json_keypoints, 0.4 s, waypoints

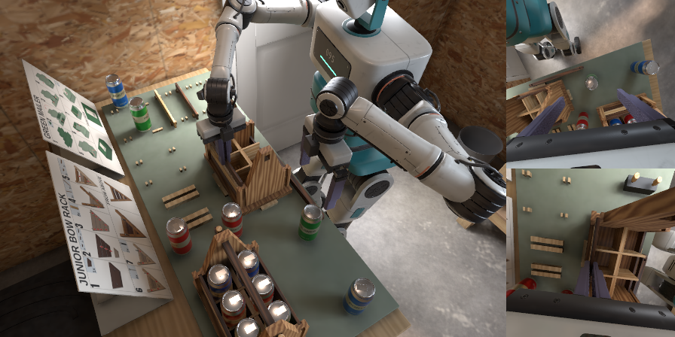R 485 58 136, 0 0 -100, -98 -18 0, 7. L 319 314 276, 0 0 -100, 0 100 0, 128. Base. Camera 631 749 967, -20 -59 -78, -95 32 0
{"right": {"points": [485.1, 57.4, 256.1, 498.1, 60.2, 136.1, 471.8, 55.3, 136.1]}, "left": {"points": [319.2, 313.9, 395.9, 319.2, 387.7, 275.8, 319.5, 239.7, 276.0]}, "base": [0.0, 0.0, 0.000]}

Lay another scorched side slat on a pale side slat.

{"right": {"points": [484.8, 57.1, 241.6, 494.9, 59.5, 121.6, 475.3, 55.9, 121.5]}, "left": {"points": [319.4, 313.7, 396.0, 319.4, 387.5, 276.0, 319.7, 239.5, 276.1]}}
